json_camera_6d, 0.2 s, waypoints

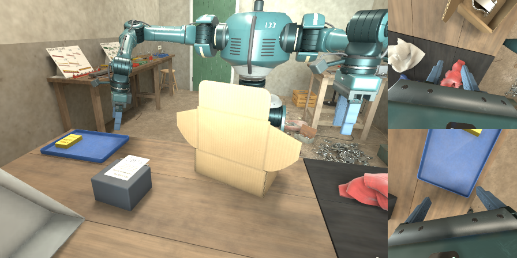R -299 -33 881, -22 90 36, -34 -42 84, 109. L 346 -10 533, 0 92 39, 24 -38 89, 44. Base. Camera 442, 1 -91 -40
{"right": {"position": [-0.299, -0.033, 0.881], "rotation": [-0.912, -0.060, -0.405, -0.345, -0.421, 0.839], "gripper": 0.109}, "left": {"position": [0.346, -0.010, 0.533], "rotation": [-0.970, -0.098, 0.223, 0.243, -0.380, 0.892], "gripper": 0.044}, "base": [0.000, 0.000, 0.000]}

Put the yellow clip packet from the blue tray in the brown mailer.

{"right": {"position": [-0.358, -0.031, 0.887], "rotation": [-0.943, -0.176, -0.283, -0.183, -0.435, 0.882], "gripper": 0.109}, "left": {"position": [0.346, -0.009, 0.533], "rotation": [-0.970, -0.097, 0.223, 0.243, -0.381, 0.892], "gripper": 0.044}, "base": [0.000, 0.000, 0.000]}
